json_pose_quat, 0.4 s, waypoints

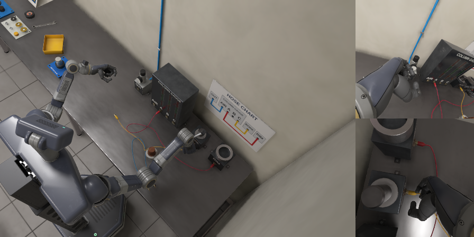R 671 -258 61, 42 48 -77, -20 -78 -60, 14, tips 17 27 106, 17 68 108, 6 43 74, -10 41 65, -21 38 58. L 557 294 236, 23 -84 -50, -97 -26 0, 10, tips 17 -29 107, 17 -65 108, 7 -43 74, -10 -40 66, -21 -39 59. Base. Camera 45 -571 1607, 39 27 -88, 71 -69 10
{"right": {"position": [0.671, -0.258, 0.061], "rotation": [0.290, -0.926, 0.165, -0.176], "gripper": 0.014, "thumb": [0.017, 0.027, 0.106], "index": [0.017, 0.068, 0.108], "middle": [0.006, 0.043, 0.074], "ring": [-0.010, 0.041, 0.065], "little": [-0.021, 0.038, 0.058]}, "left": {"position": [0.557, 0.294, 0.236], "rotation": [0.305, 0.687, -0.526, 0.398], "gripper": 0.010, "thumb": [0.017, -0.029, 0.107], "index": [0.017, -0.065, 0.108], "middle": [0.007, -0.043, 0.074], "ring": [-0.010, -0.040, 0.066], "little": [-0.021, -0.039, 0.059]}, "base": [0.000, 0.000, 0.000]}

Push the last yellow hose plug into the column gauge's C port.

{"right": {"position": [0.637, -0.202, 0.090], "rotation": [0.288, -0.935, 0.083, -0.187], "thumb": [0.017, 0.026, 0.106], "middle": [0.007, 0.043, 0.074], "ring": [-0.010, 0.040, 0.066], "little": [-0.021, 0.039, 0.058]}, "left": {"position": [0.556, 0.294, 0.235], "gripper": 0.011, "little": [-0.021, -0.040, 0.059]}}
